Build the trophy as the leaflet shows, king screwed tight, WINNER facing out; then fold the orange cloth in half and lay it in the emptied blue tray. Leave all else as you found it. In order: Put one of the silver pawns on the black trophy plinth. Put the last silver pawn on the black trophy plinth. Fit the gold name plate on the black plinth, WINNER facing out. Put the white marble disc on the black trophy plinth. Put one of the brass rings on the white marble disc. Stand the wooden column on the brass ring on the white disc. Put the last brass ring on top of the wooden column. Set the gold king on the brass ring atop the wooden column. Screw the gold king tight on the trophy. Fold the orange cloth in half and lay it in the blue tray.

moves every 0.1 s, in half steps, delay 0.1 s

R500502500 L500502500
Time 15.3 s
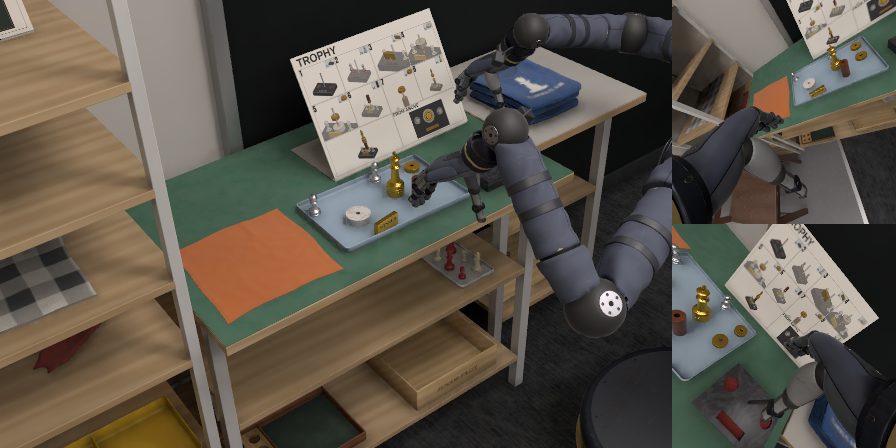C536 R571741690500600500422500562096t515488623i521606624m504606625r487607622l472604602e659715714 L541726572500600500578500437096t515512623i521394624m504394625r487393622l472396602e590733507

B500500502
B500500508
B500500516
B500500525
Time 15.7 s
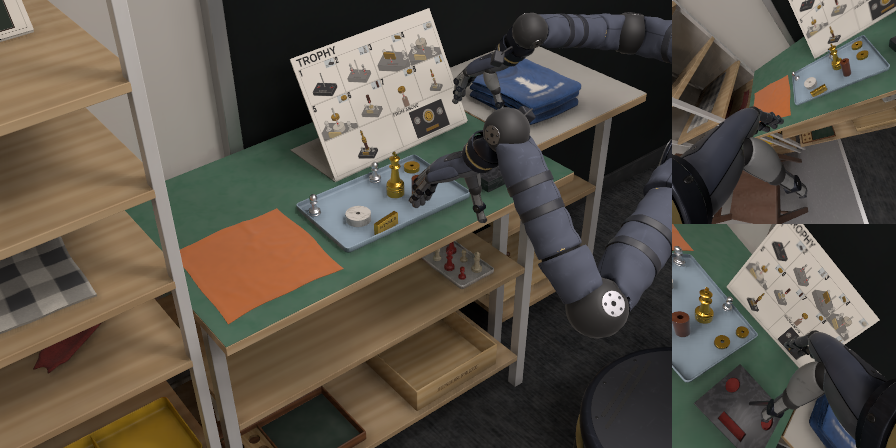C536 R570741689500600500421500561096t515488623i521606624m504606625r487607622l472604602e658715714 L542726570500600500579500439096t515512623i521394624m504394625r487393622l472396602e590733506

L502506497 B500500532
R500506497 B500500540
L501506498 B500500546
B500500553
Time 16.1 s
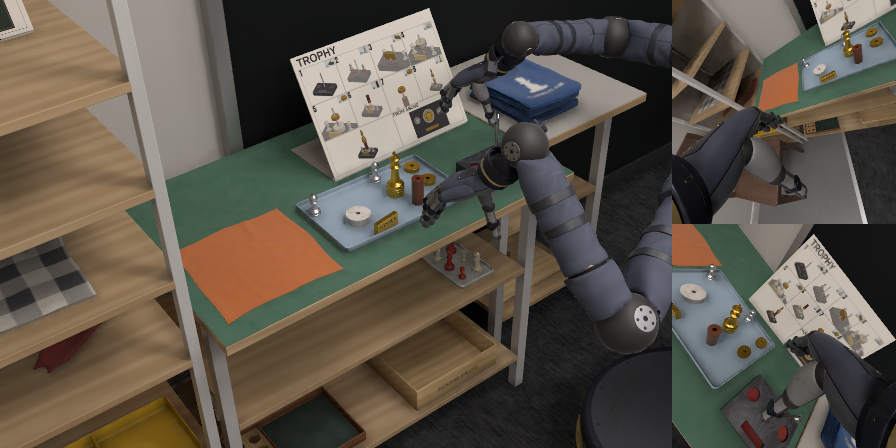C536 R561741675500600500415500553096t515488623i521606624m504606625r487607622l472604602e647715710 L546726554500600500585500447096t515512623i521394624m504394625r487393622l472396602e599733497

B500500559
R500504497 B500500565
L501506498 B500500569
B500500574
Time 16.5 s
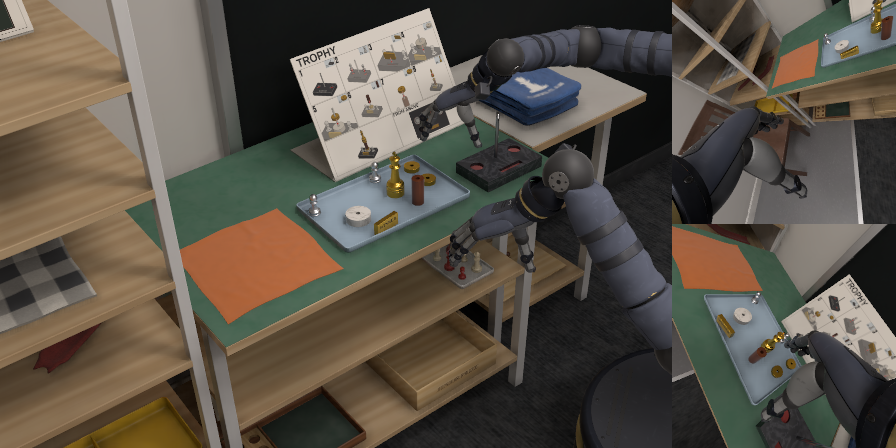C536 R549741650500600500407500536096t515488623i521606624m504606625r487607622l472604602e628715700 L556726528500600500593500463096t515512623i521394624m504394625r487393622l472396602e618733482

L501504498 B500500577
B500500580
B500500582
B500500584
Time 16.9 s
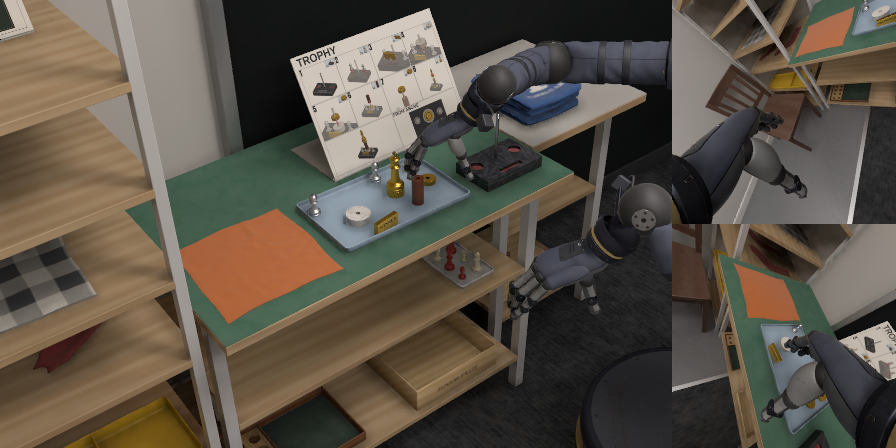C536 R540741615500600500401500514096t515488623i521606624m504606625r487607622l472604602e606715683 L576726498500600500599500486096t515512623i521394624m504394625r487393622l472396602e646733469

B500500584
B500500584
B500500583
B500500581
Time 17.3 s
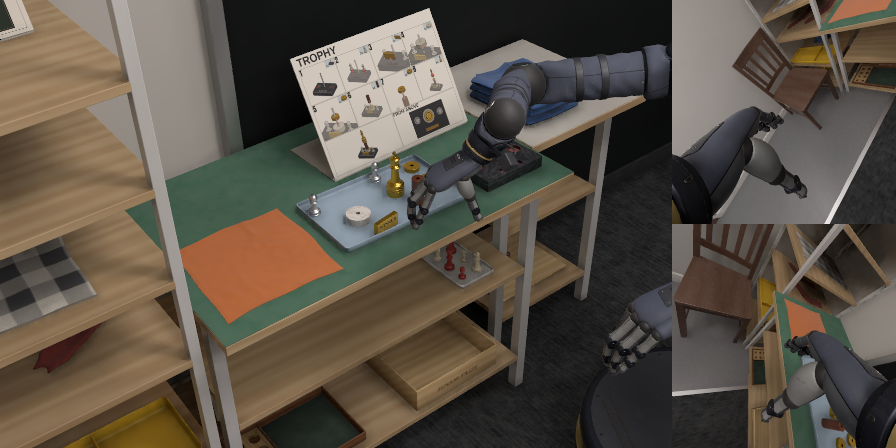C536 R541741577500600500401500489096t515488623i521606624m504606625r487607622l472604602e588715659 L604726472500600500599500511096t515512623i521394624m504394625r487393622l472396602e680733461

B500500578
B500500575
B500500571
B500500566
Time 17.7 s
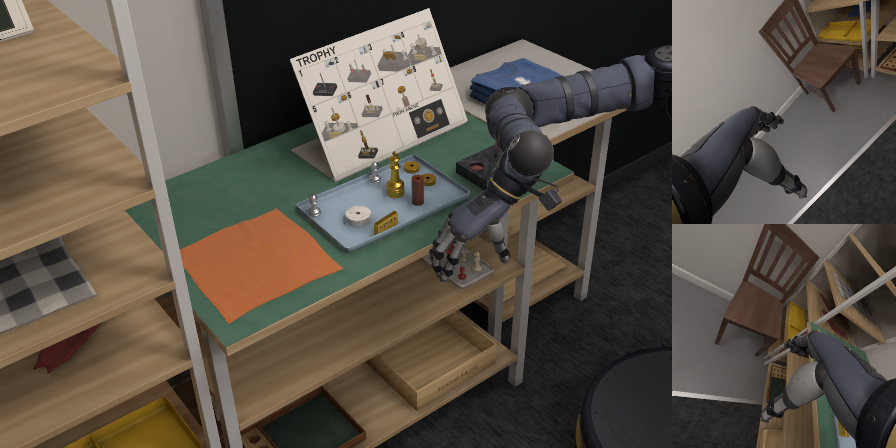C536 R549741542500600500406500466096t515488623i521606624m504606625r487607622l472604602e576715633 L635726456500600500594500534096t515512623i521394624m504394625r487393622l472396602e712733462

B500500561
L499506502 B500500555
R499506502 B500500548
B500500541
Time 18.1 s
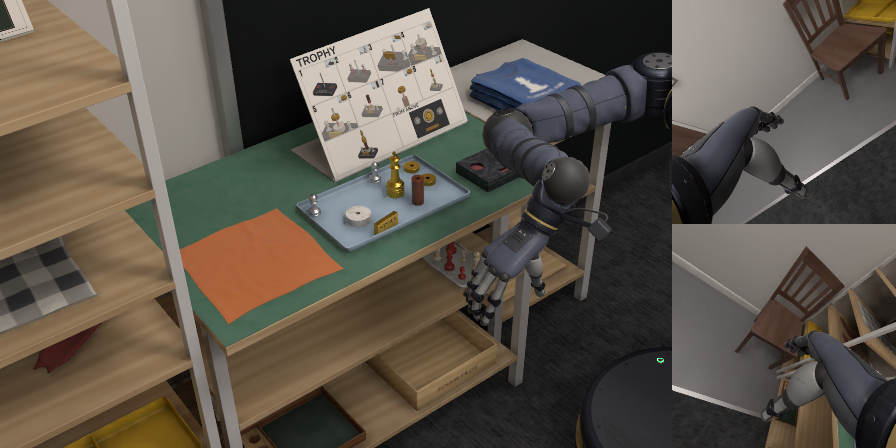C536 R562741518500600500414500450096t515488623i521606624m504606625r487607622l472604602e572715610 L661726448500600500587500550096t515512623i521394624m504394625r487393622l472396602e737734468

B500500534
R498506503 B500500527
L497506500 B500500519
B500500511
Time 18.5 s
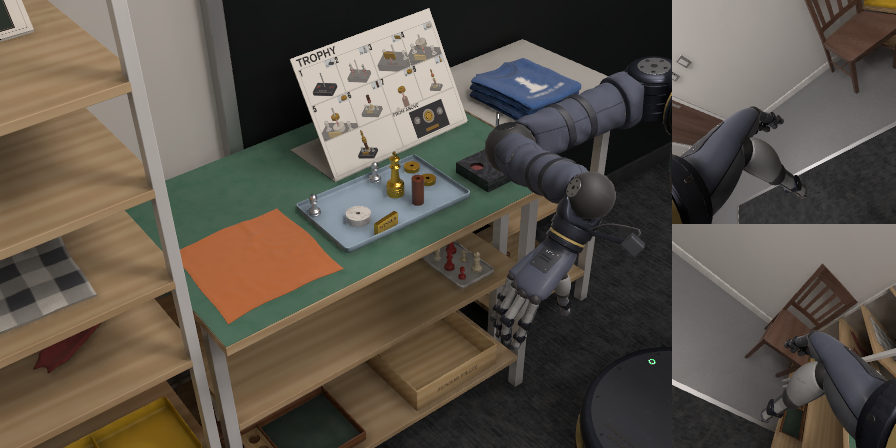C536 R569741506500600500419500442096t515488623i521606624m504606625r487607622l472604602e571715598 L676726446500600500581500558096t515512623i521394624m504394625r487393622l472396602e750734474

R499506502 L496504502 B501500503
B507500500
B517500499
L497508498 B528500499
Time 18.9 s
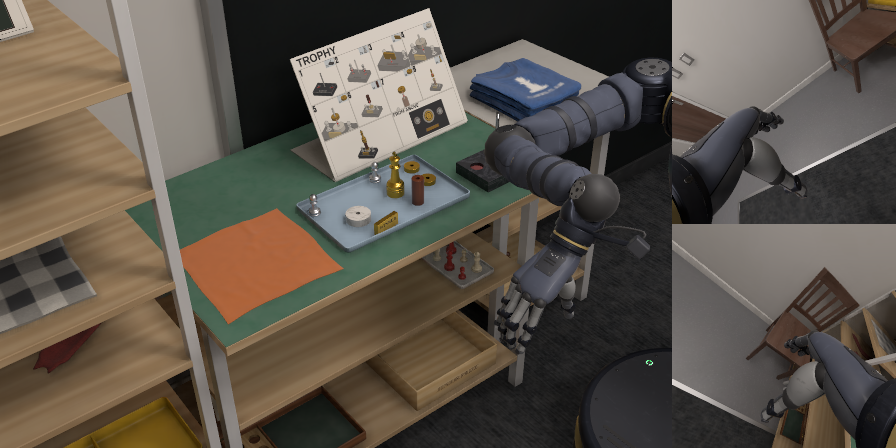C536 R569740504500600500419500441096t515488623i521606624m504606625r487607622l472604602e570715595 L676726445500600500581501559096t515512623i521394624m504394625r487393622l472396602e752733474

B538500499
B546500500
R497508500 B553500500
B559500499
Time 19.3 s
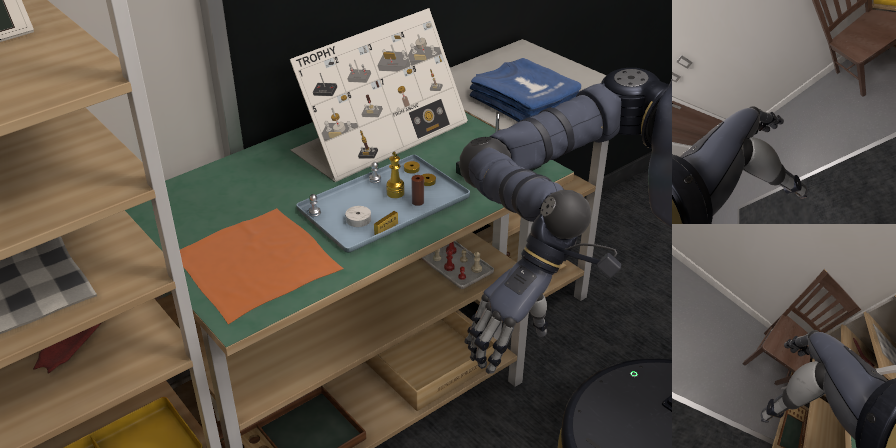C536 R555741494500600500419500441096t515488623i521606624m504606625r487607622l472604602e558715586 L662726434500600500581500559096t515512623i521394624m504394625r487393622l472396602e739733465

B564500499
B567500499
B569500500
L500506500 B568500500
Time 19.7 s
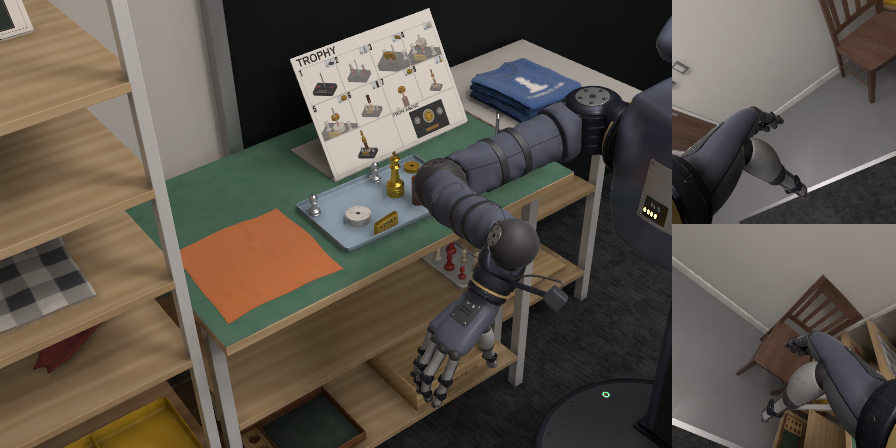C536 R532741478500600500419500441096t515488623i521606624m504606625r487607622l472604602e536715570 L639726418500600500581500559096t515512623i521394624m504394625r487393622l472396602e717733449

B566500500
B563500499
B558500499
B550500500
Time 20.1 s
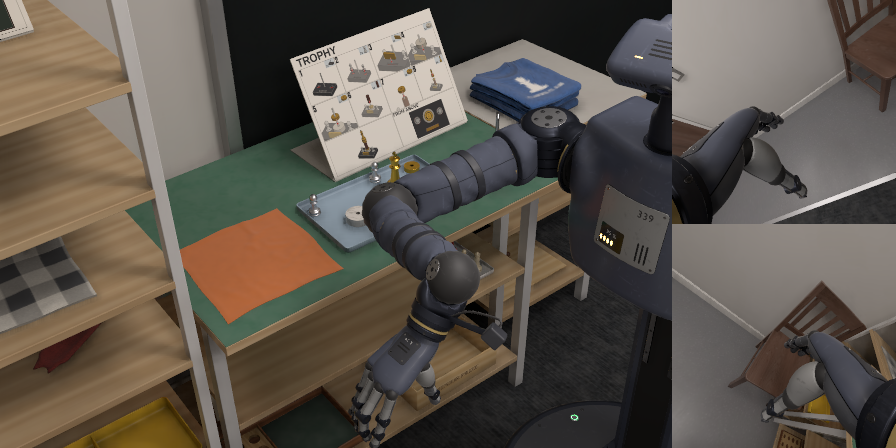C536 R509741461500600500419500441096t515488623i521606624m504606625r487607622l472604602e513715554 L616726401500600500581500559096t515512623i521394624m504394625r487393622l472396602e694733432

B542500500
B534500500
B525500500
B514500500
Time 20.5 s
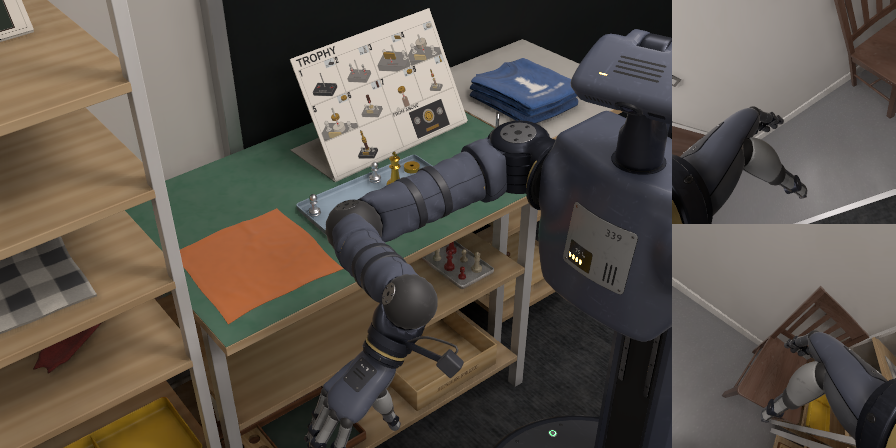C536 R495741451500600500419500441096t515488623i521606624m504606625r487607622l472604602e497715542 L602726391500600500581500559096t515512623i521394624m504394625r487393622l472396602e679733421

B505500499
B500500494
B500500487
B501500479
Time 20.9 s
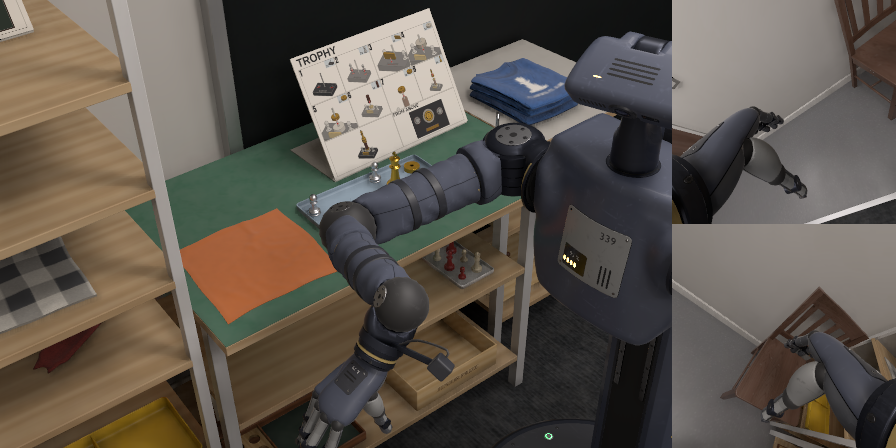C536 R493741451500600500419500442096t515488623i521606624m504606625r487607622l472604602e494715541 L599726390500600500582500558096t515512623i521394624m504394625r487393622l472396602e675733418

B502500472
R496508502 B503500465
L499504502 B503500458
B504500451
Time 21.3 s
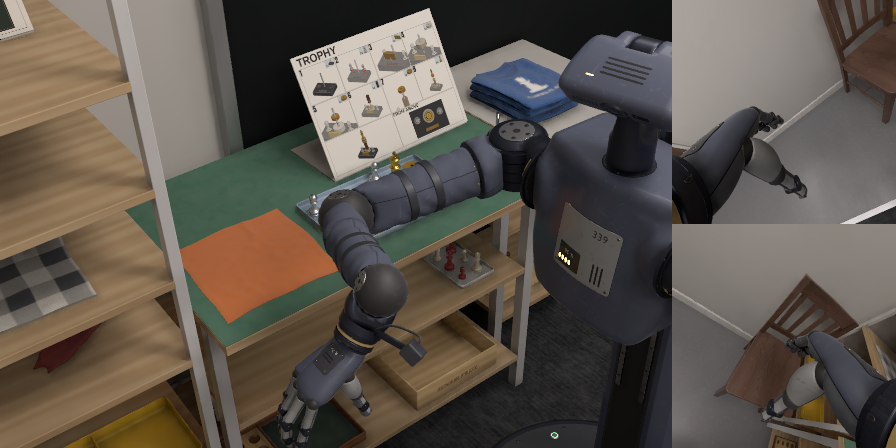C536 R484741462500600500414500449096t515488623i521606624m504606625r487607622l472604602e494715550 L584726392500600500586500550096t515512623i521394624m504394625r487393622l472396602e665733414

L497508498 B504500446
R497508498 B504500441
B505500435
R499506502 L499506502 B505500430
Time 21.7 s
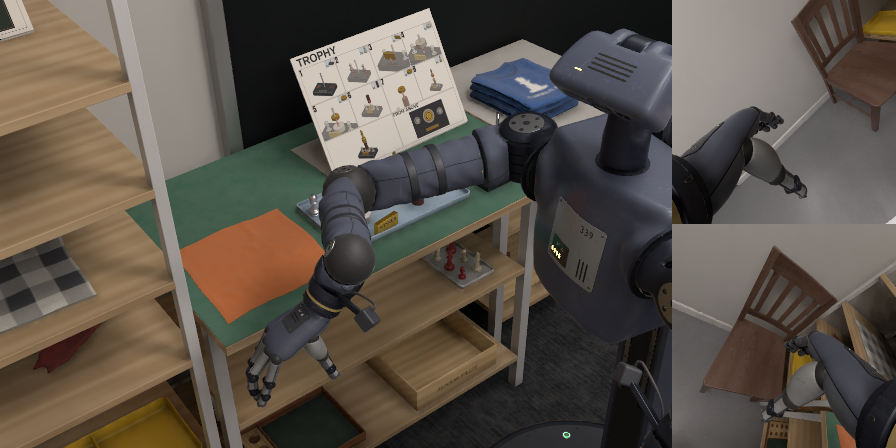C536 R471741484500600500406500465096t515488623i521606624m504606625r487607622l472604602e495715569 L558726398500600500594500535096t515512623i521394624m504394625r487393622l472396602e642733406

B505500426
B506500423
B506500420
B506499418
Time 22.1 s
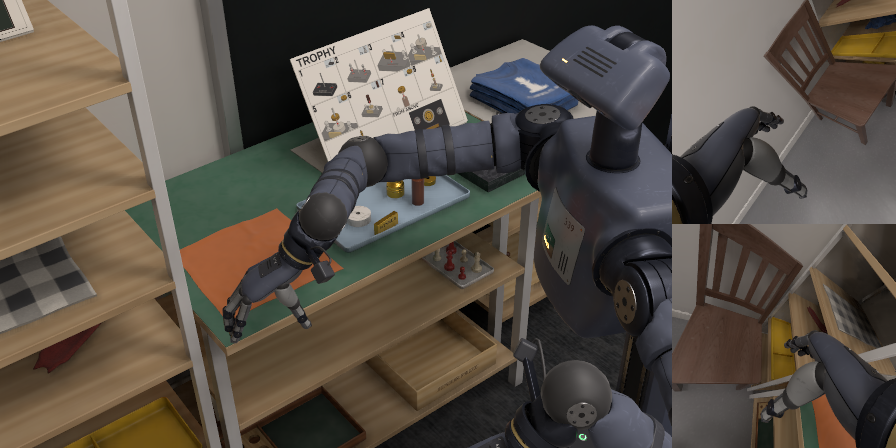C536 R460741517500600500401500486096t515488623i521606624m504606625r487607622l472604602e502715593 L525726413500600500599500513096t515512623i521394624m504394625r487393622l472396602e610732403

B506499416
L508492516 B506499416
B505499415
R514494518 B506499415
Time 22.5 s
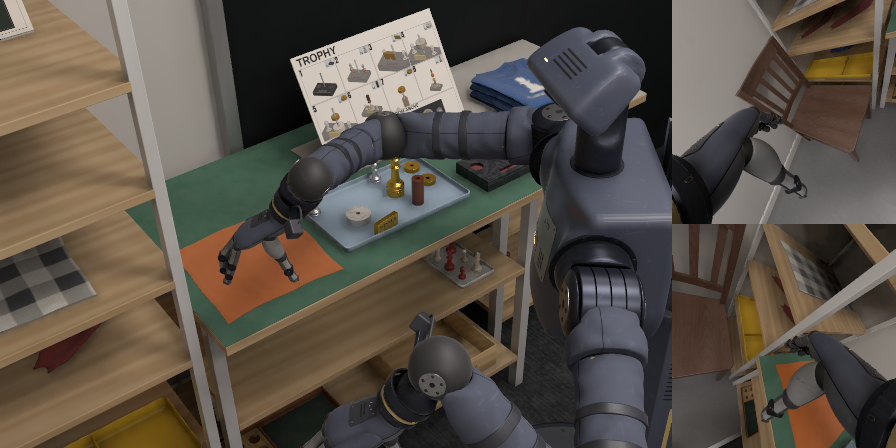C536 R455742554501600501401501512096t515488623i521606624m504606625r487607622l472604602e517715621 L492728437501600500599499488096t515512623i521394624m504394625r487393622l472396602e573732407

B507499416
B506499419
B505499422
B505499424
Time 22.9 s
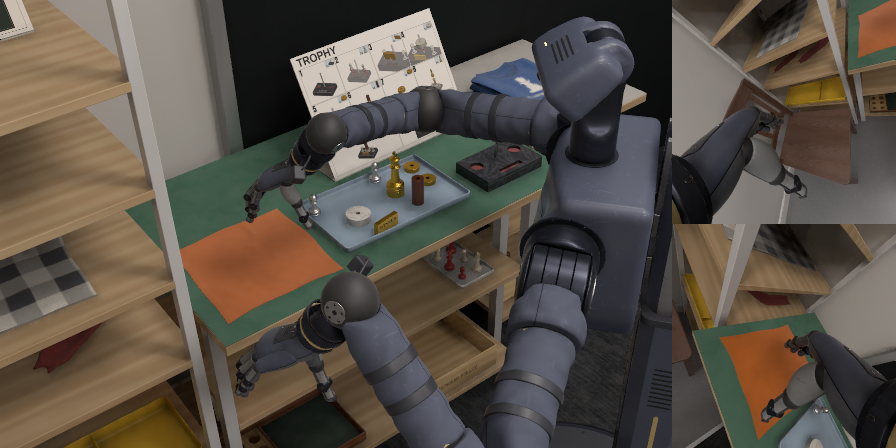C536 R463741593500600500407500535096t515488623i521606624m504606625r487607622l472604602e537716642 L470726471500600500593500464096t515512623i521394624m504394625r487393622l472396602e539732420

B505499428
B504499433
B504499440
R499502494 B504499445
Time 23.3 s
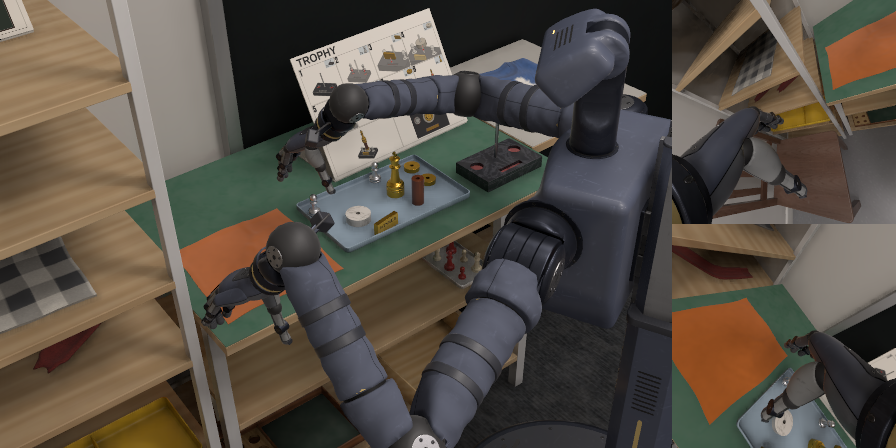C536 R475741623500600500416500555096t515488623i521606624m504606625r487607622l472604602e557715653 L456726503500600500584500445096t515512623i521394624m504394625r487393622l472396602e513733439

B504499450
L500504500 B504499455
R496510502 L497508500 B503499462
B502499469
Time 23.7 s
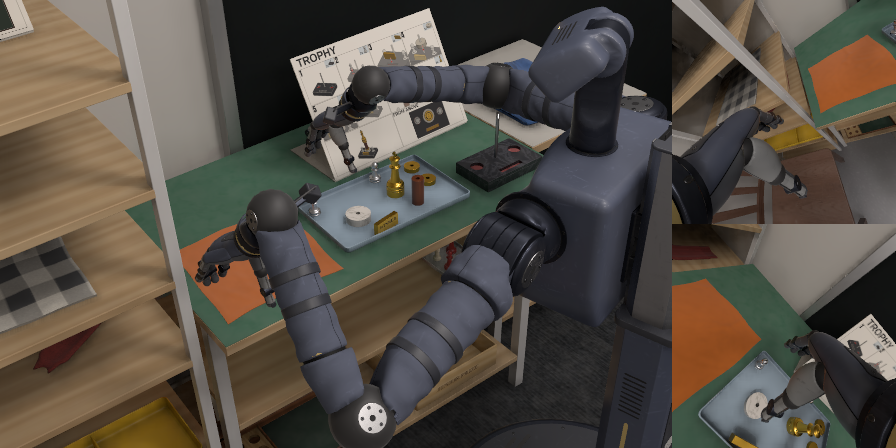C536 R487740642500600500425500566096t515488623i521606624m504606625r487607622l472604602e574715660 L451726525500600500575500434096t515512623i521394624m504394625r487393622l472396602e497732455

B502499477
R498504493 L499506494 B502499484
L498504493 B501499492
hold
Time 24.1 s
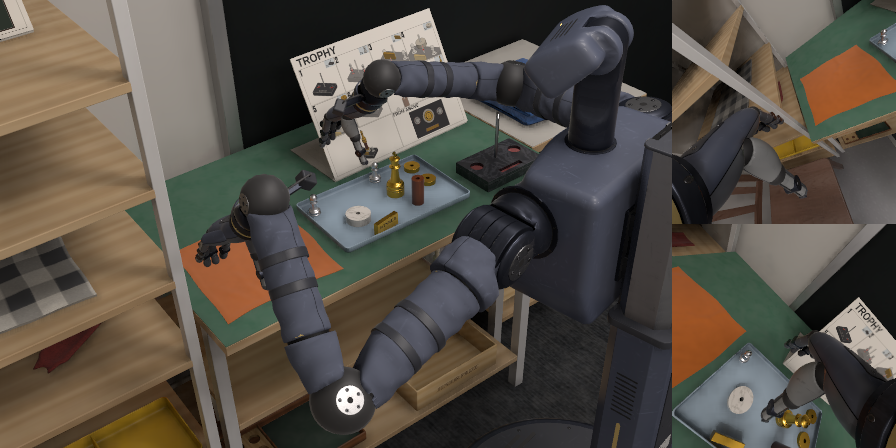C536 R493741649500600500429500571096t515488623i521606624m504606625r487607622l472604602e582715662 L450726535500600500570500429096t515512623i521394624m504394625r487393622l472396602e490733464

hold
hold
hold
hold
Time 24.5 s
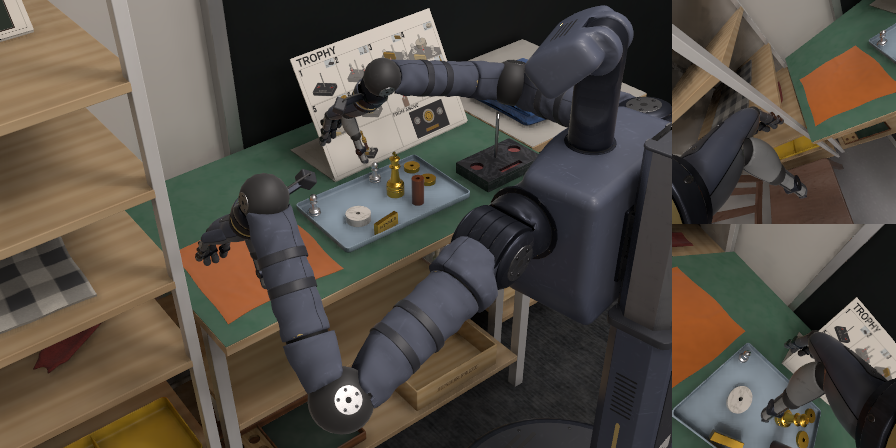C536 R493741649500600500430500571096t515488623i521606624m504606625r487607622l472604602e582715662 L450726535500600500570500429096t515512623i521394624m504394625r487393622l472396602e490733464

R497502500 L498504499 B500500500
R500502500r500499500
Ri501500500m501500500r500480501l501492504 L498504499
Ri502500500m502500500r501448487l503463506
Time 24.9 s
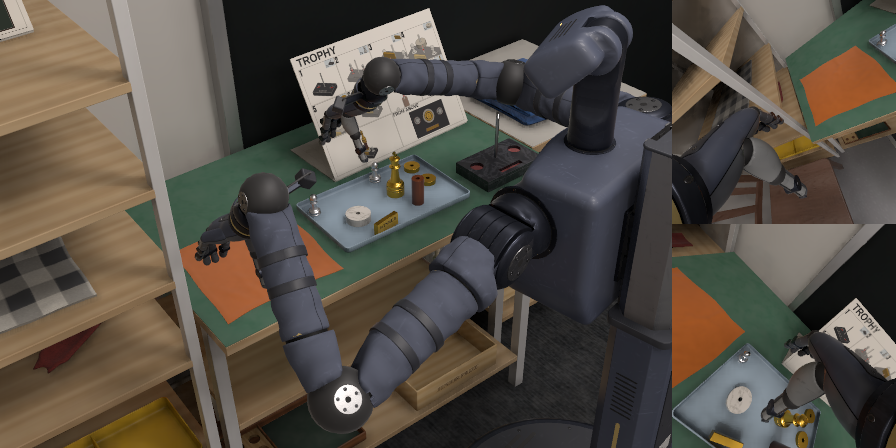C536 R493740649500600500430500571096t515488623i521606624m504606625r487606622l472604602e582715662 L450725535500600500570500429096t515512623i521394624m504394625r487393622l472396602e489733464

Rr502437457l507439486
Ri502500500r502457447l506445457
Rr502485460l504473453
R498506499r501498486l501496471
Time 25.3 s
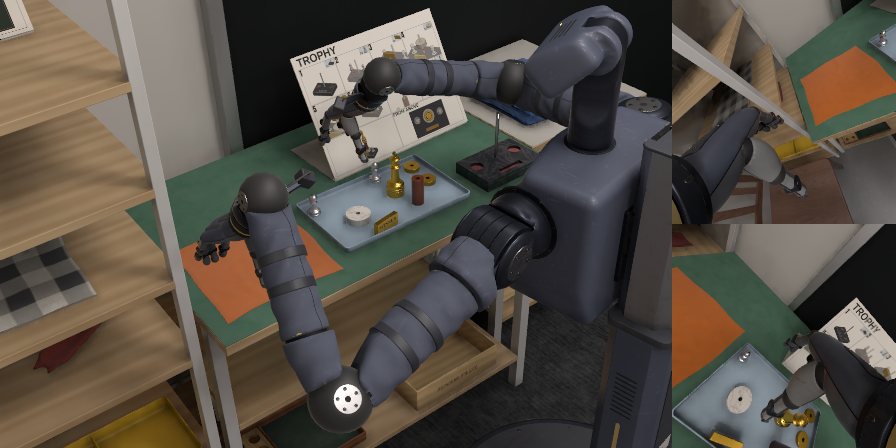C536 R493740649500600500430500571096t515488623i523605624m506606625r489540576l479538578e582715662 L450725535500600500570500429096t515512623i521394624m504394625r487393622l472396602e489733464

Rr500500498l500501493
R496504499t500504501i500493501m500496500r500500497l501500497
R490494500t500512501i500485501m500488500l500500498
R481490498t500511501i500486501m500488500
